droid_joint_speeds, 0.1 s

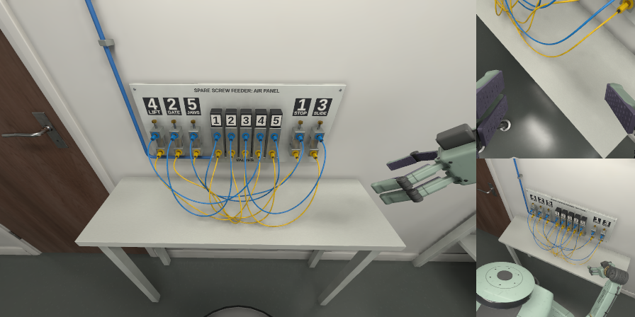R joints 107 92 -51 97 127 -104 -41, 516 -317 291, 40 43 -81, 73 -68 0, 100. Torso joints 594. Base. Head 0 38. Camera 242 0 556, 79 0 -61, 0 -100 0

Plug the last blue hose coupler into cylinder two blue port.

done
